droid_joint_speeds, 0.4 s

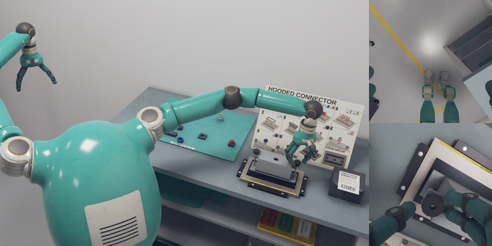R joints 124 118 83 49 73 92 -33, -204 -748 121, 1 1 -100, 32 95 1, 34, tips 0 -26 145, 12 25 146, -12 25 147. L joints 129 45 -75 64 -72 108 -40, 552 98 273, 0 0 -100, 0 -100 0, 126, tips 0 75 145, 12 -74 147, -12 -74 147. Torso joints 435. Base. Camera -999 208 1031, 73 -40 -55, -46 -89 4

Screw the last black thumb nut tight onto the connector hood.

[-0.03, -0.04, 0.04, 0.08, 0.00, -0.02, -2.12, 0.73, 0.000, 0.000, 0.000, 0.000, 0.000, 0.000, 0.000, 0.000, 0.000, 0.00, 0.00, 0.00, 0.00, 0.00, 0.00, 0.00, 0.00, 0.000, 0.000, 0.000, 0.000, 0.000, 0.000, 0.000, 0.000, 0.000, 0.000, 0.000, 0.000, 0.000]
